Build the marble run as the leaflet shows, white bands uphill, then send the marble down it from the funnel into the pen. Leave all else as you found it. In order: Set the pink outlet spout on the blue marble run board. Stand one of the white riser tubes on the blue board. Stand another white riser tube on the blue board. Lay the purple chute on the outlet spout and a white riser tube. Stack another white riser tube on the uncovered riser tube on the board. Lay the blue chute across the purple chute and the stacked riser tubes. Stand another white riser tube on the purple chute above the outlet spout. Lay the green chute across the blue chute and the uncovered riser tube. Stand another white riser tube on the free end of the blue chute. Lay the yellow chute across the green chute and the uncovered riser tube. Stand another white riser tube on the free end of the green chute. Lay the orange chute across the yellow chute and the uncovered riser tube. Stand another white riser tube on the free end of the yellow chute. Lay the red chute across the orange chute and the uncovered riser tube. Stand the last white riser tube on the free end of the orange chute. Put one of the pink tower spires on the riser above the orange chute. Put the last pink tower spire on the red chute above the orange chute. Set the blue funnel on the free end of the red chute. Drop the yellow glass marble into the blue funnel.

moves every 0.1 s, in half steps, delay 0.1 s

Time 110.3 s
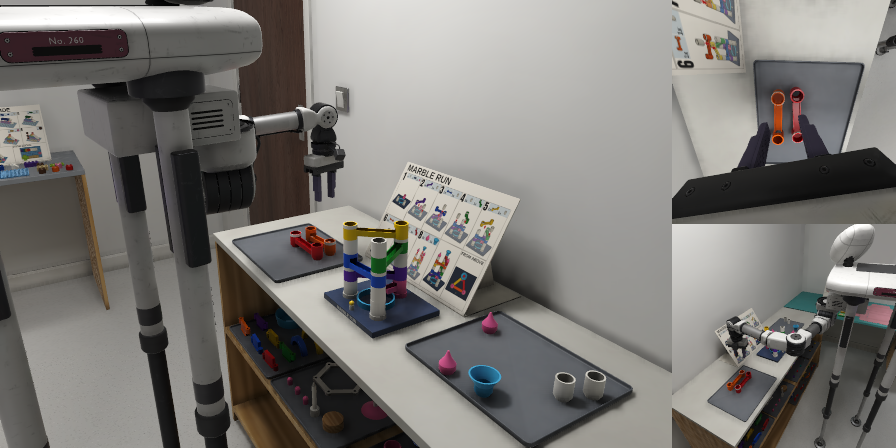C520 R494617624500600500428500430040e417564577

R485592553502524500500
R490598535502524500500
R497586518500520500500
R502564506500514500500
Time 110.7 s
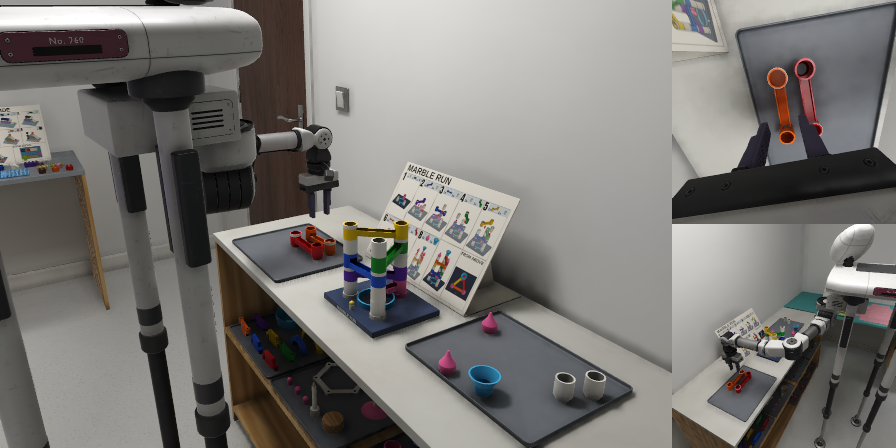C520 R490635636500600500417500444040e420572578

R500534502
hold
R500500500
hold
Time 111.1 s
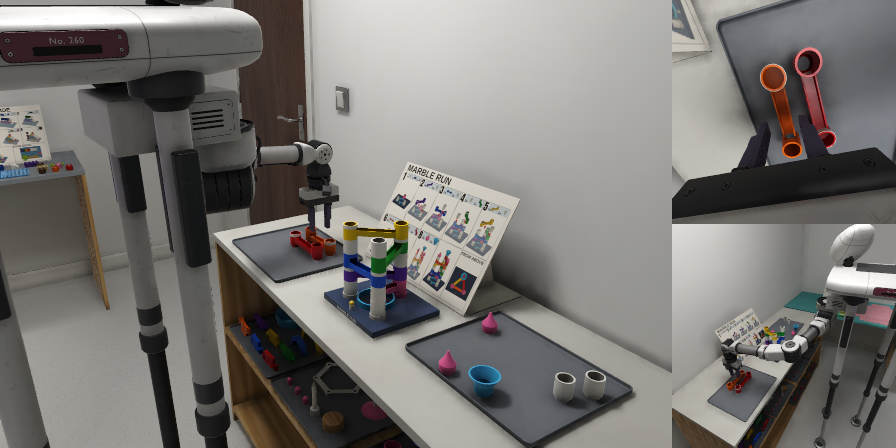C520 R490644637500600500414500449040e422576578

R500502500
R500516500
R500532498
R502542498
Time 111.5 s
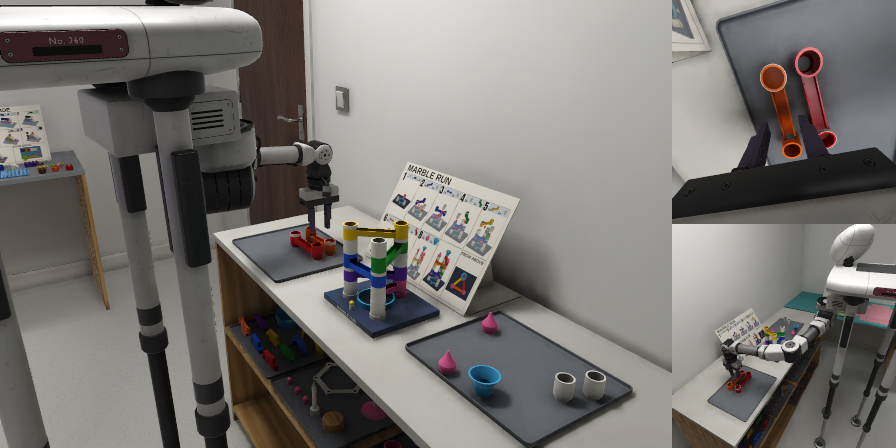C520 R490645637500600500414500449040e422577578

R502544500
R500542500
R500536500
R500522500
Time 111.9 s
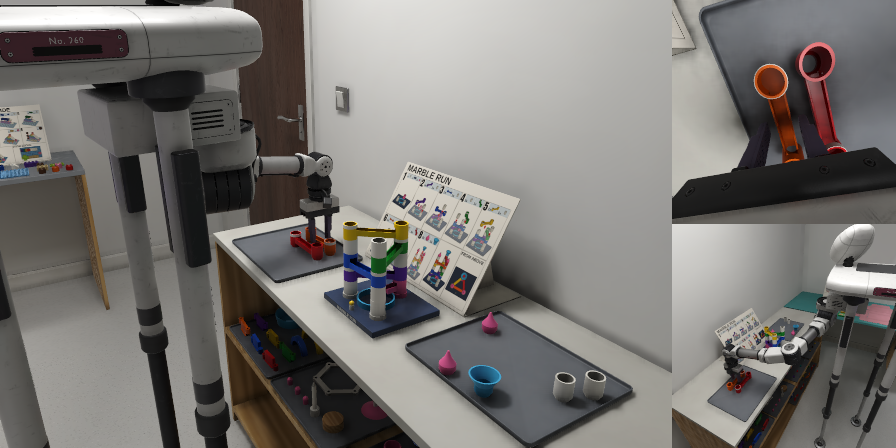C520 R490654637500600500414500449040e423581578

hold
hold
R500500500500500500477
hold
hold
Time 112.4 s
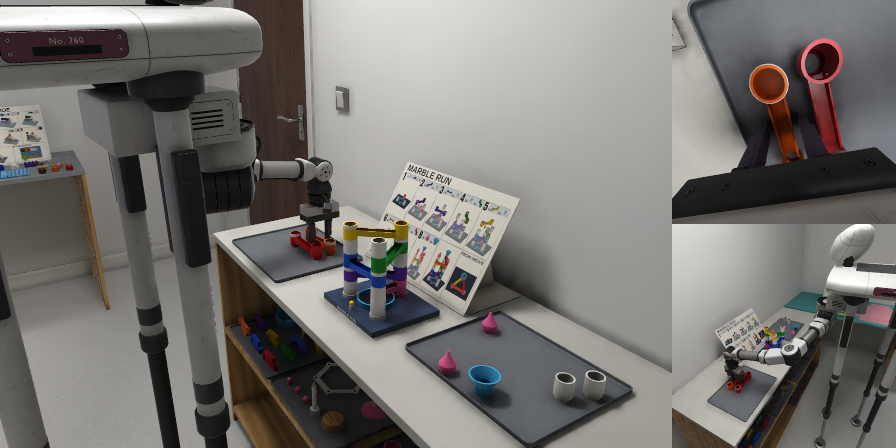C520 R490657637500600500414500449040e423582577

hold
hold
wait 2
R500498500500500500494
hold
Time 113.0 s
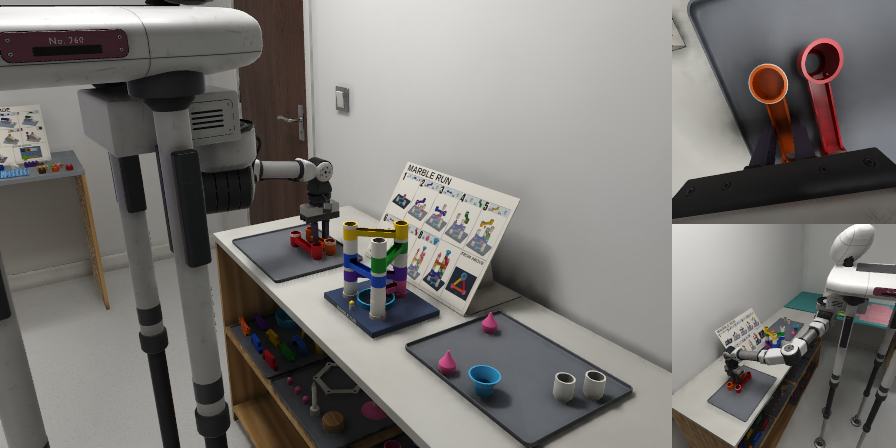C520 R490657637500600500414500449021e423582577

hold
hold
R500474500
R500444500
R500412500
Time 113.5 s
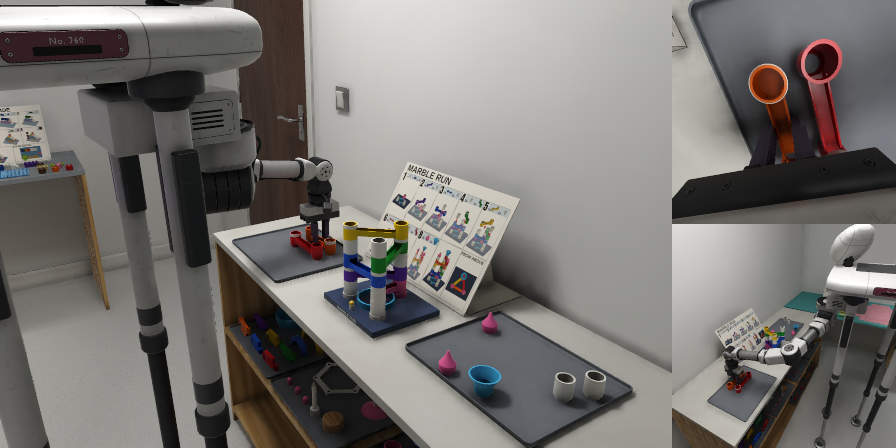C520 R490655637500600500414500449021e423582578

R500396500e486456499
R500388496
R505388486500500500500
R510394471
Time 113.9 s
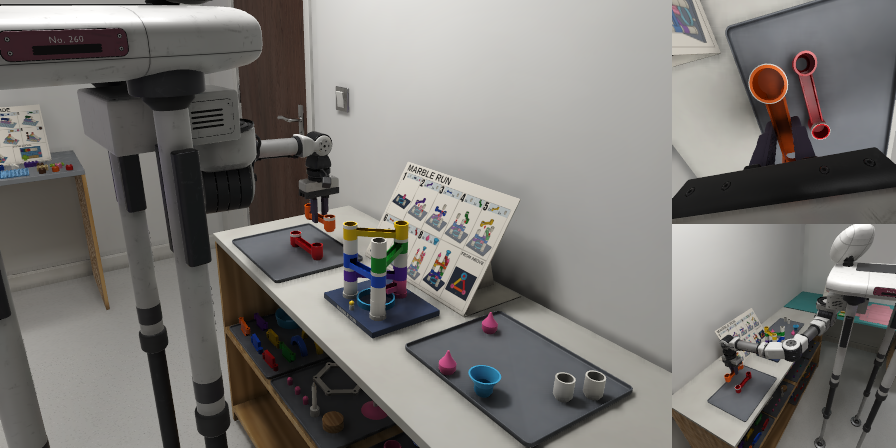C520 R490635636500600500414500449021e421572578

R515402453
R520416433
R523428419
R527444407
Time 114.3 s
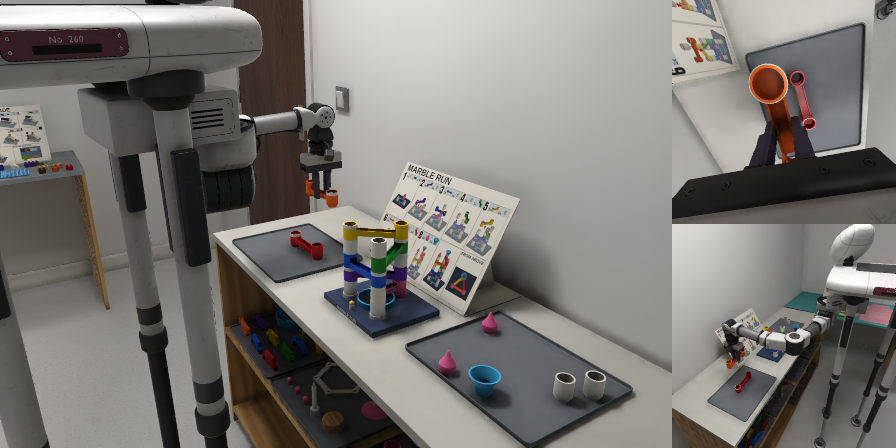C520 R493614627500600501414500449021e417562577

R530456400
R532470396
R532476394
R532482392
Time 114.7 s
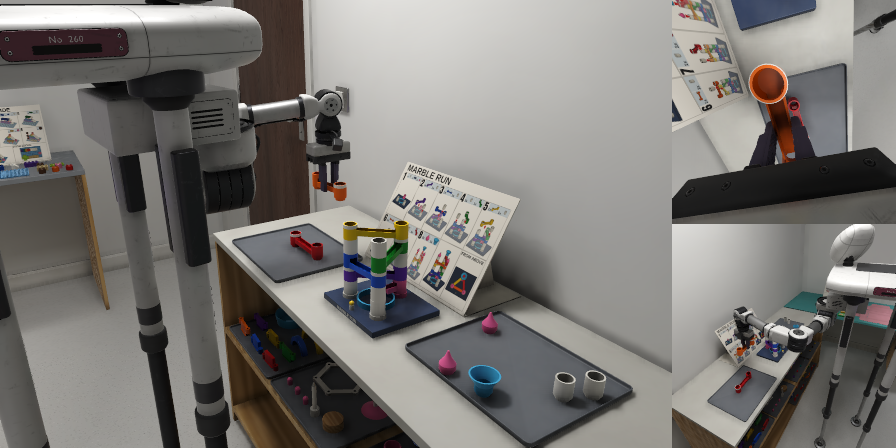C520 R499605607500600501414500449021e414556575

R533482390
R533484390
R532484392e522490507
R534486392e531494512
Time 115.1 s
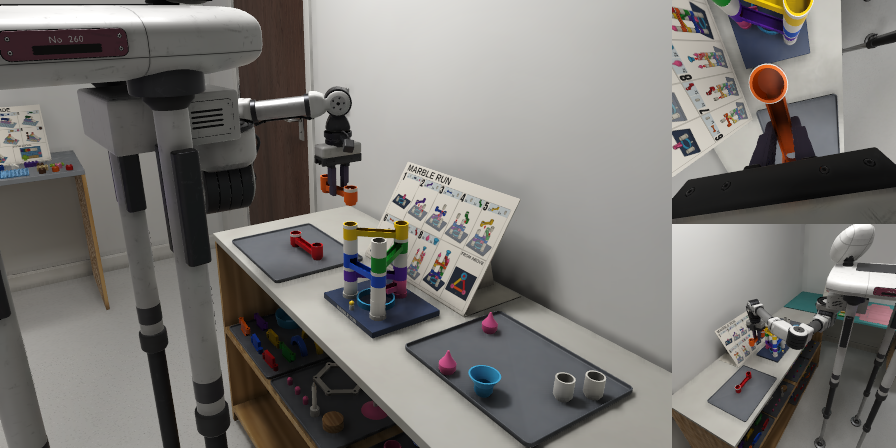C520 R505601585499600501414500449021e416553575

R534486392e537486512
R534486392
R533490390
R532496394
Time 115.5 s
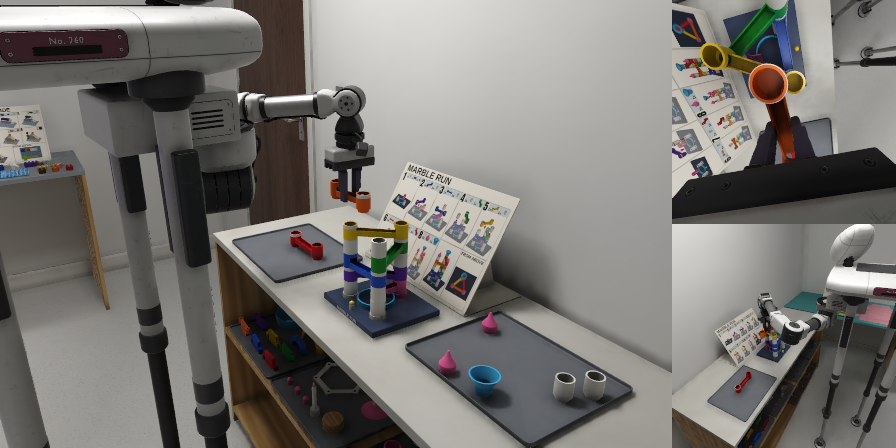C520 R512598562499600501414500449021e423550578

R530504400
R523514423
R513522451
R507518476
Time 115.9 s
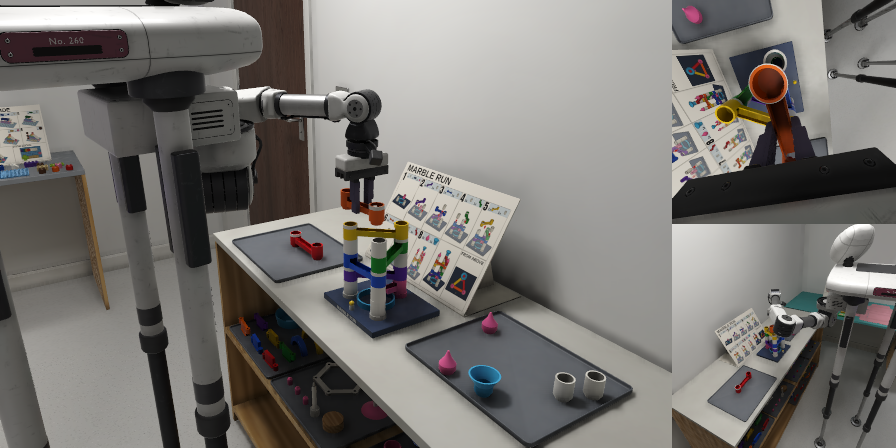C520 R518599543499600501414500449021e436546580

hold
hold
hold
hold
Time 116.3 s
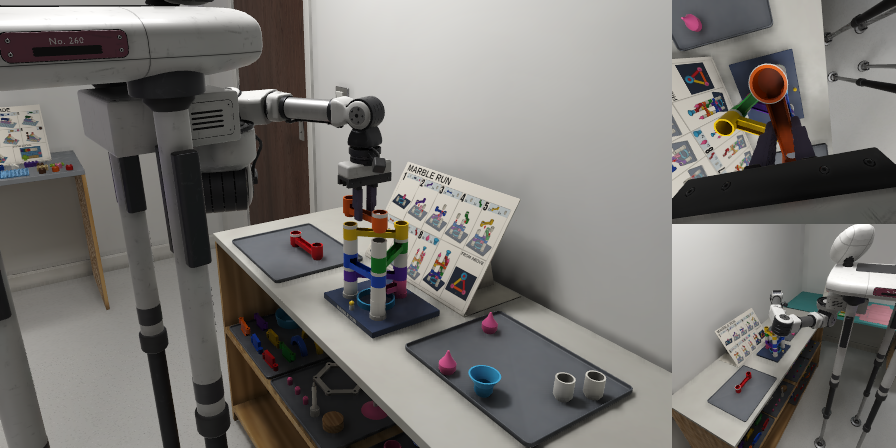C520 R519601539500600500414500449021e438546580

R500514500
R498526500500502500500
R498528500
R500522500
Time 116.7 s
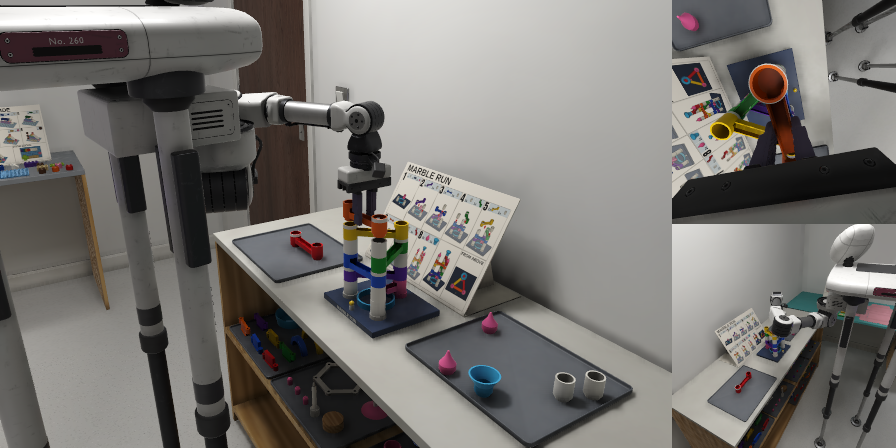C520 R519604540500600500414500450021e438547581

R500518500
R500516500
R500510500
hold
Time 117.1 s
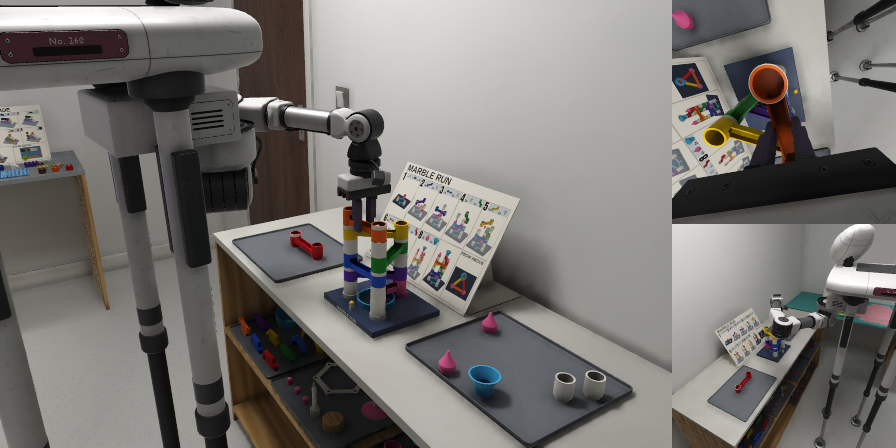C520 R519608540500600500414500450021e438549581

hold
R500500500500500500519
hold
hold
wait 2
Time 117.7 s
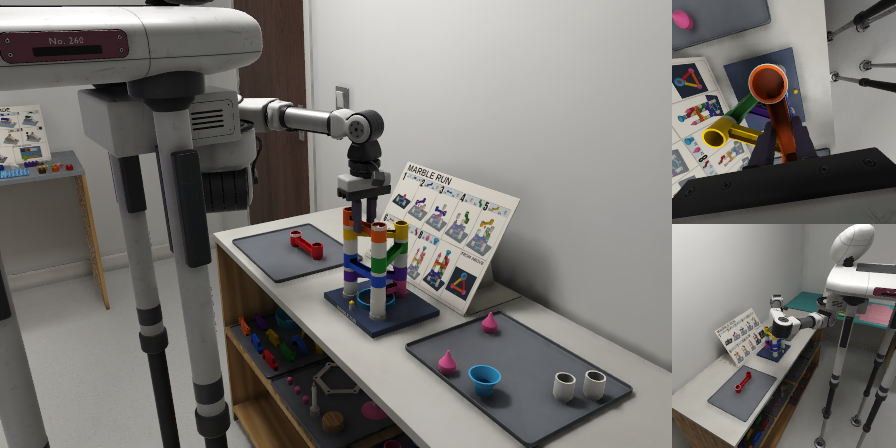C520 R519608539500600500414500450031e438550581

hold
hold
hold
R500474500
R502446500
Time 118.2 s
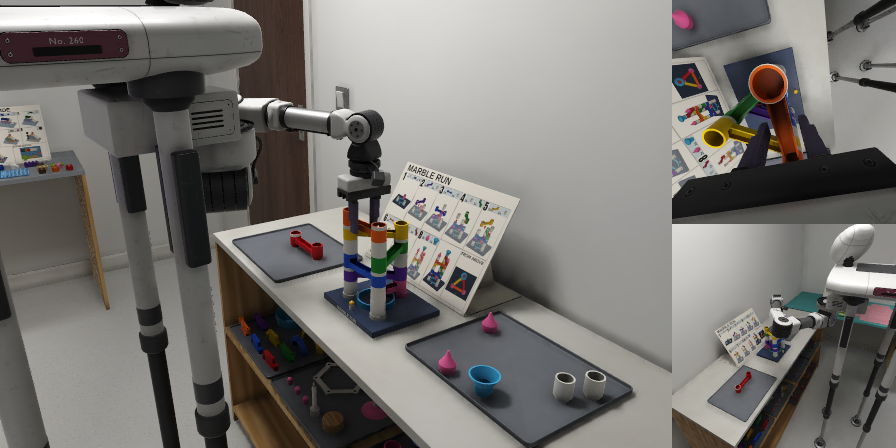C520 R518608539500600500414500450040e438550581

R508428494
R517430483500498500512
R540448462500496500500
R559472443500496500500
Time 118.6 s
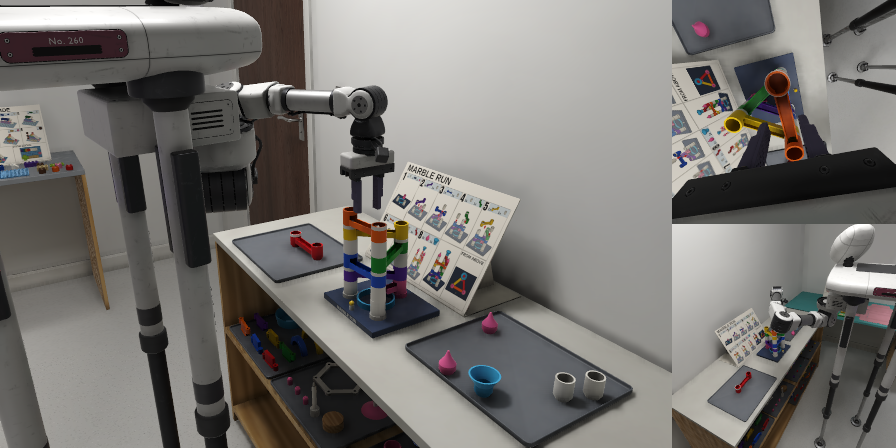C520 R521594537500600501414500449040e440543580

R576496430500494500500
R581514425500492500500
R581526423498492500500
R579532424500492500500
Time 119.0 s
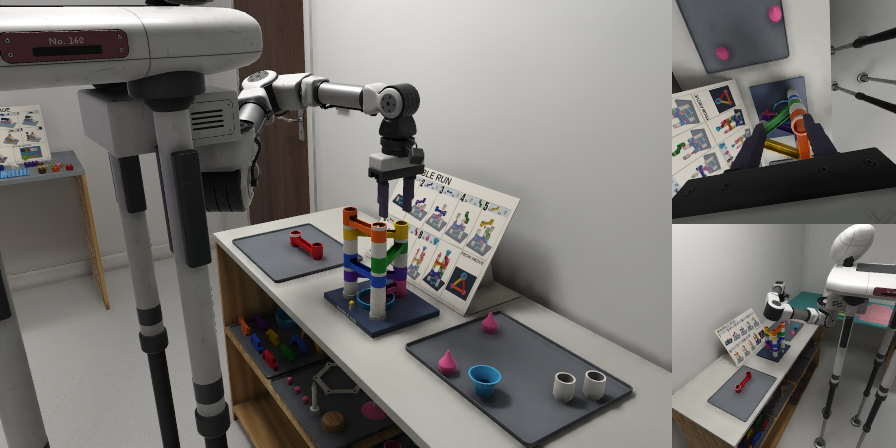C520 R537594523499600500417500445052e462537578

R578534426500492500500
R581536425500492498500
R580538427500492498500
R578538426500494498500
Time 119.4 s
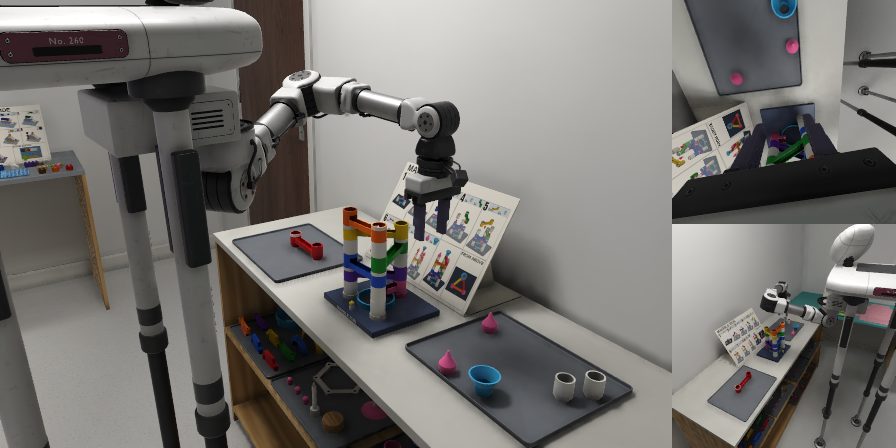C520 R555602505499600500420500440052e491537569

R578538426498494498500
R579538424498492498500
R580540427500492498500
R580540427500492500500
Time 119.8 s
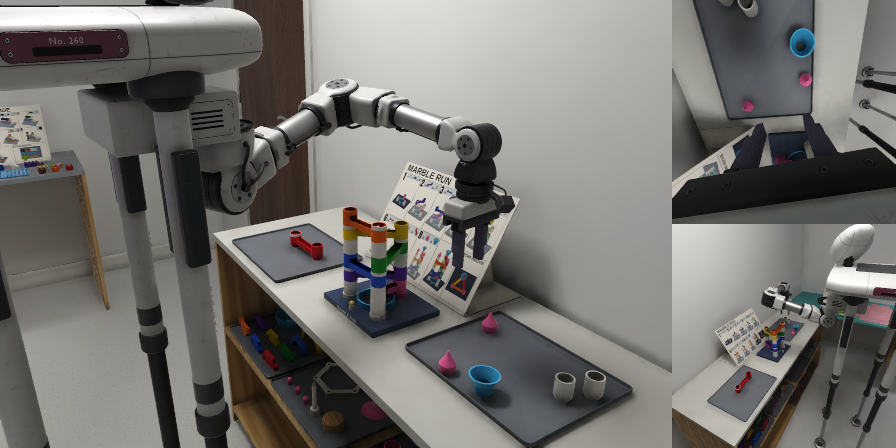C520 R569608492500600500423500436052e506540560

R578540426500492500500
R578540428500492498500
R578544428500494498500
R576550430500492498500
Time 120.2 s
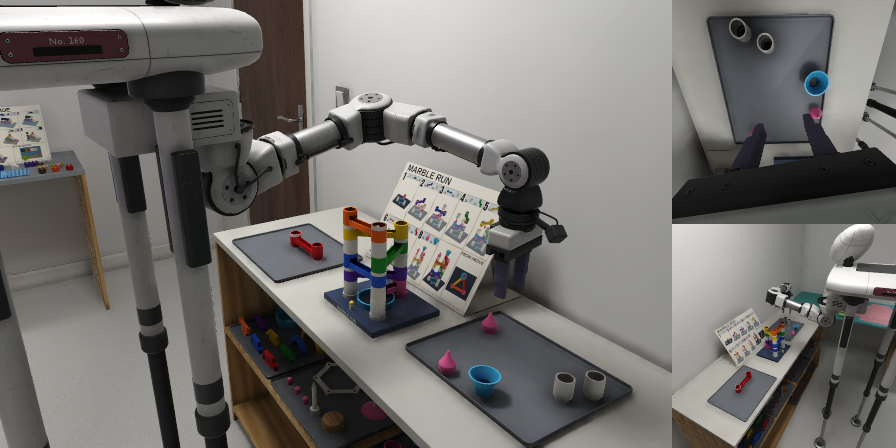C520 R585616477500600500427500432052e523546545

R572558434500492498500
R570566438500492498500
R561578445500494498500
R549586457500494498500
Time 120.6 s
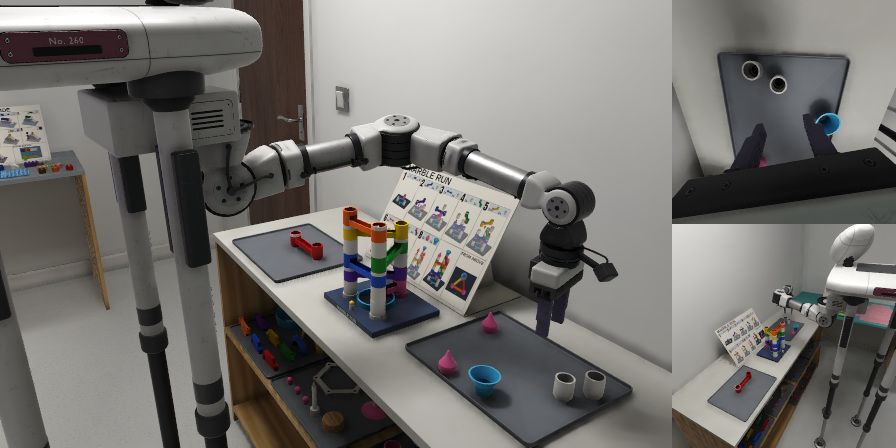C520 R602630462500600500431500428052e536558523

R530580474500494498500
R515566489
R506538498
R502514500
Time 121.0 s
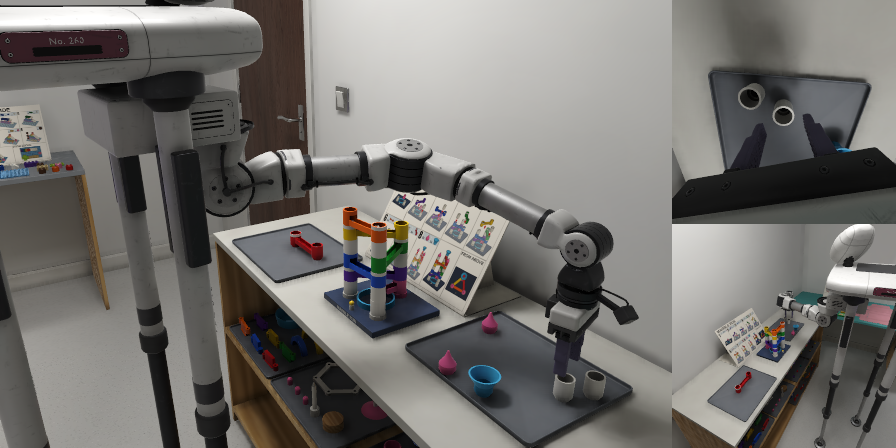C520 R606643458500600500433500426052e539565516

hold
hold
R500514502
R500530500500498500500
R500538500
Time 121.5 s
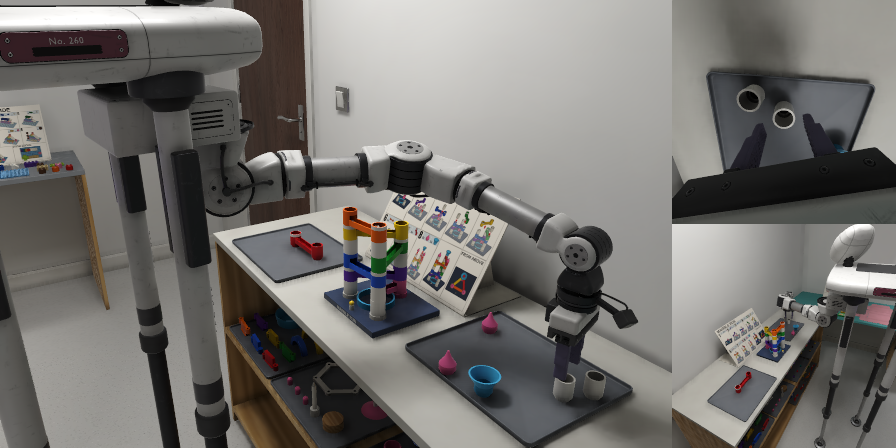C520 R606644458501600500433501426052e539566516

R500536500
R500534502
R500530500
R500518500
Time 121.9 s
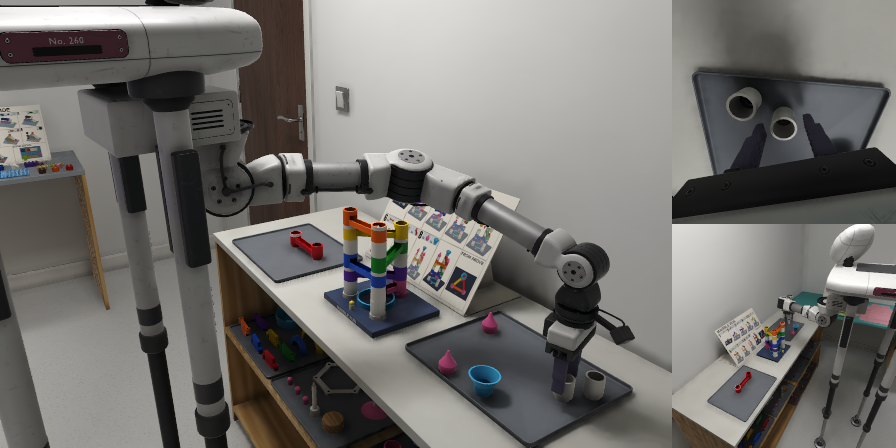C520 R606652458500600500434500425052e539570515

hold
hold
R500498500500500500477
hold
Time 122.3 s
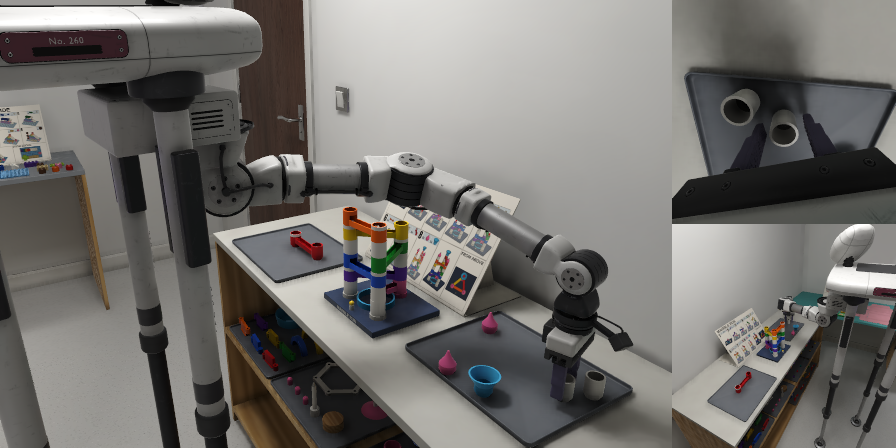C520 R606654458501600500434501425052e539572514

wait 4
R500500500500500500495
hold
hold
R500478500
